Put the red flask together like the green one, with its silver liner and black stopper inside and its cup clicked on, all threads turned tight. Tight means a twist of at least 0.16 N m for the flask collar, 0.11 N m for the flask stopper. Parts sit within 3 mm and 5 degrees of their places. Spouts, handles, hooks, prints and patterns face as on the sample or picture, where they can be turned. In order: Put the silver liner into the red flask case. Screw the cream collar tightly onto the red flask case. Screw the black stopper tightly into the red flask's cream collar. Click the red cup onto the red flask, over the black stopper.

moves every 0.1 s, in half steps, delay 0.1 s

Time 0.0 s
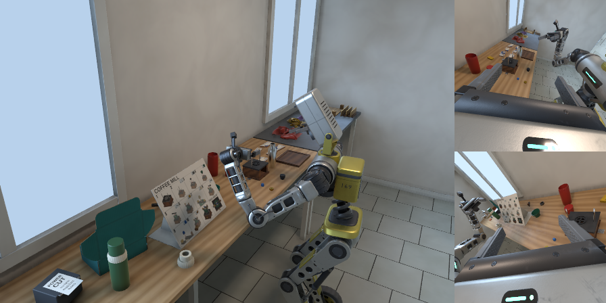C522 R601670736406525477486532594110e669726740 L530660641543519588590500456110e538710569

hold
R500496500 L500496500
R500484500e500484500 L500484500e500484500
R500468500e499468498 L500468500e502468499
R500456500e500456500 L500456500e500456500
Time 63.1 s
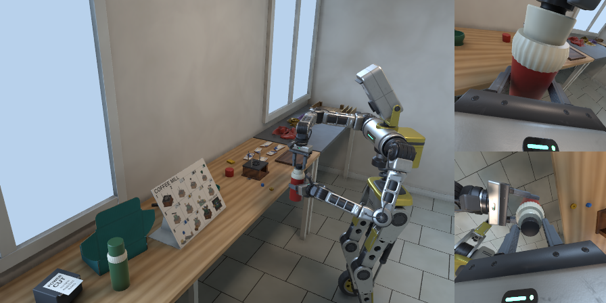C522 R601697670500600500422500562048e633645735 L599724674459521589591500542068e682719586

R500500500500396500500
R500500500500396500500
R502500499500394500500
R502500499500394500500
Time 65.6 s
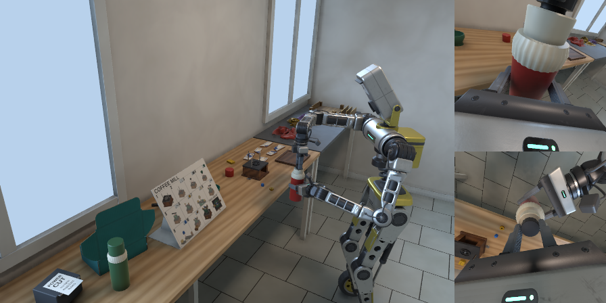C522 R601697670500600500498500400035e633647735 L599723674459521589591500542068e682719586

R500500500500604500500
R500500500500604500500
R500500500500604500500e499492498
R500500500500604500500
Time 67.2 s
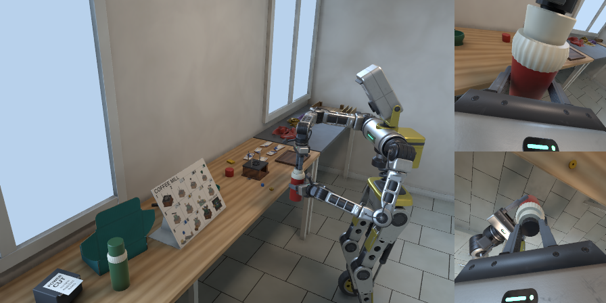C522 R601697670499600500501500600035e633644735 L600724674459521589591500542068e682719586

R503500501501604497500
R502500499501604497500
R502500499499600498500
R502500499499584498500
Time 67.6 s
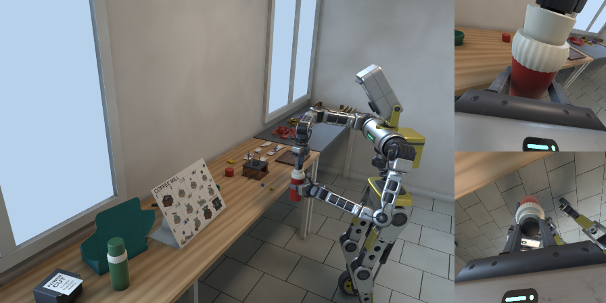C522 R601697670500600500571500571035e633643735 L600724674459521589591500542068e682719586

R502500499499562498500
R502500499500534500500
R500500500500512500500
hold
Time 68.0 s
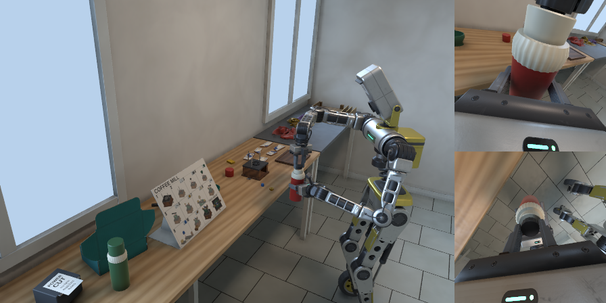C522 R601697670499600500592501539035e633643735 L600724673459521589591500542068e682719586

hold
R502500499499500498513
hold
hold
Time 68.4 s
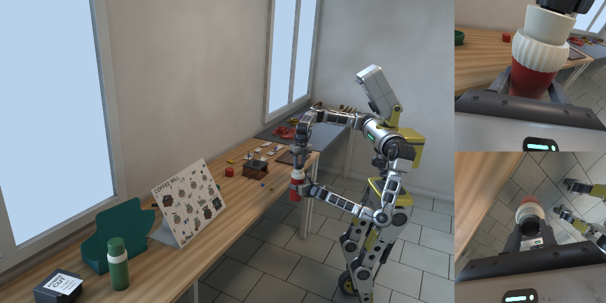C522 R601698670500600500592500538048e633643735 L599724674459521589591500542068e682719586

hold
R500500500500496500500
R500500500500476500500
R500498500500452500500
R500498500500424500500
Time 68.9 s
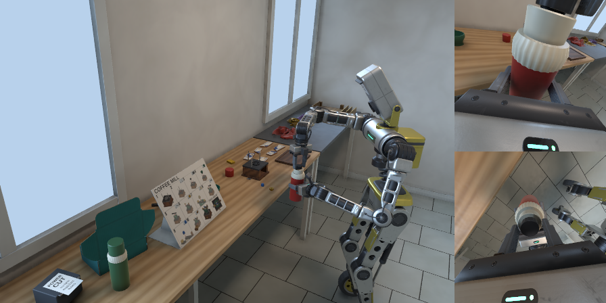C522 R601698670500600500591500542048e633643735 L599724674459521589591500542068e682719586

R500500500501406502500
R500500500501398502500
R500500500500396500500
R500500500500394500500
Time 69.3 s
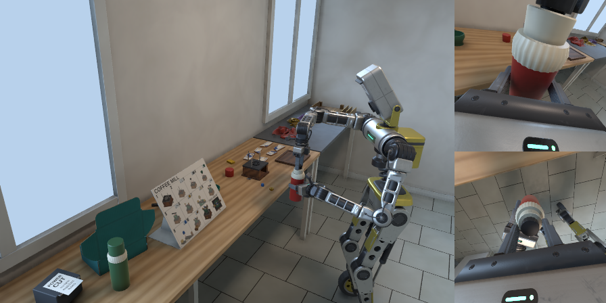C522 R601697670500600501543500590048e633644735 L599724674459521589591500542068e682719586

R500500500500394500500
R501500502500396500500
R500500500500396500500
R500500500500396500500
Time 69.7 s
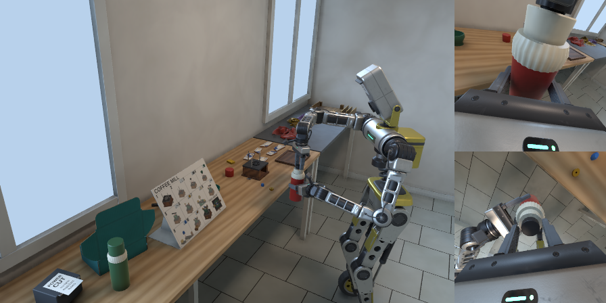C522 R601697670500600500466500594048e633645735 L599724674459521589591500542068e682719586

R500500500500396500500
R500500500500396500500
R500500500500396500500
R500500500500394500500
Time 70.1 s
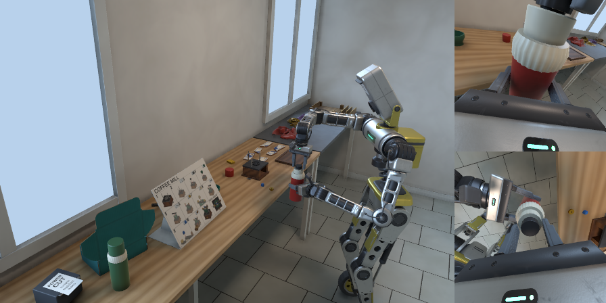C522 R601697670500600500410499543048e633646735 L599724674459521589591500542068e682719586

R502500499500394500500
R502500499500396500500
R500500500500396500500
R500500500500396500500
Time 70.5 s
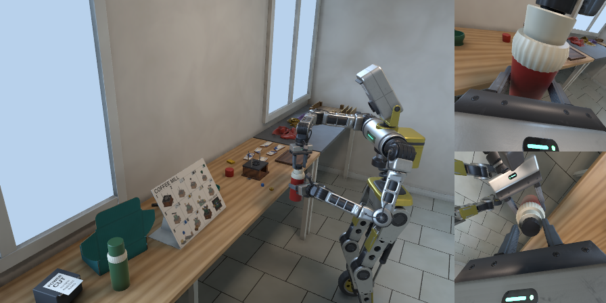C522 R601697670500600500403500475048e633647735 L599724674459521589591500542068e682719586

R500500500500396500500
R500498500500396500500
R500498500500396500500
R500500500500396500500
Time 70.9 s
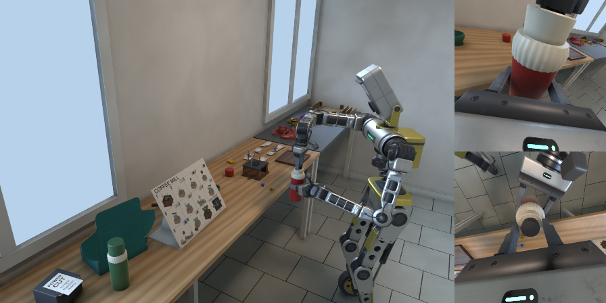C522 R601697670500600500458500409048e633647735 L599724674459521589591500542068e682719586

R500502500500394500500
R500500500500394500500
R502500499500398500500
R502500499500416500500
